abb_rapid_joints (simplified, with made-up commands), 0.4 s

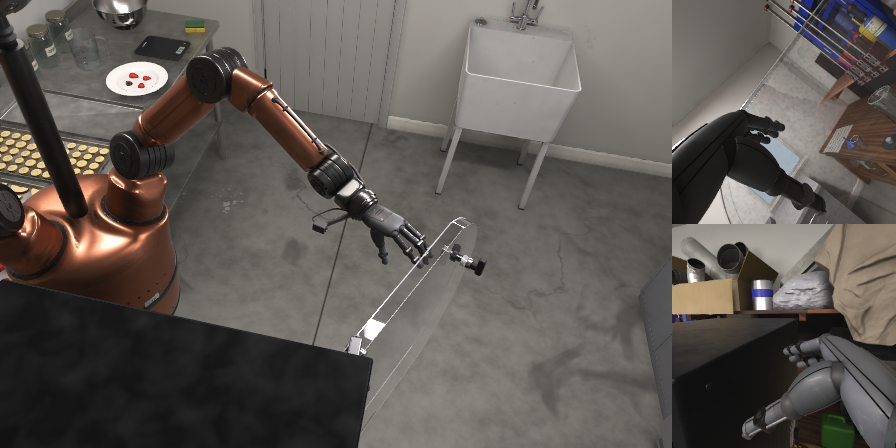R joints 26 -28 22 128 69 -10 -23, 429 -264 1677, 81 30 -50, 50 -80 34, 81, tips 13 -10 103, 18 89 104, 3 90 105, -11 90 102. L joints 12 25 -11 87 -36 -16 18, 656 414 1515, 62 11 -77, -76 -12 -64, 81, tips 13 11 103, 18 -88 105, 3 -90 105, -12 -91 102. Torso joints 470. Camera 1058 -126 2330, -50 45 -74, 62 78 6
T_ROB_R: MoveAbsJ [25.8,-28.4,21.6,128.2,69.1,-9.9,-22.7], v10, fine, tool0;
T_ROB_R: g_MoveTo 80.6;
T_ROB_R: Set_thumb [12.5,-10.3,103.3];
T_ROB_R: Set_index [17.8,89.0,104.3];
T_ROB_R: Set_middle [3.3,89.6,105.3];
T_ROB_R: Set_ring [-10.6,89.9,102.2];
T_ROB_L: MoveAbsJ [12.2,24.6,-11.2,87.5,-36.1,-15.8,17.6], v10, fine, tool0;
T_ROB_L: g_MoveTo 80.6;
T_ROB_L: Set_thumb [12.7,10.6,103.2];
T_ROB_L: Set_index [17.9,-88.0,104.6];
T_ROB_L: Set_middle [3.3,-89.9,105.2];
T_ROB_L: Set_ring [-11.7,-90.8,102.1];
Set_torso [469.8];

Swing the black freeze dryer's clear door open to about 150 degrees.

T_ROB_R: MoveAbsJ [25.8,-28.3,21.6,128.1,69.1,-10.0,-22.7], v10, fine, tool0;
T_ROB_L: MoveAbsJ [11.4,38.5,-9.7,69.1,-34.1,-15.7,17.6], v300, fine, tool0;
T_ROB_L: Set_thumb [12.6,10.3,103.3];
T_ROB_L: Set_index [17.9,-89.3,104.5];
T_ROB_L: Set_middle [3.4,-89.5,105.3];
T_ROB_L: Set_ring [-10.1,-91.0,101.7];
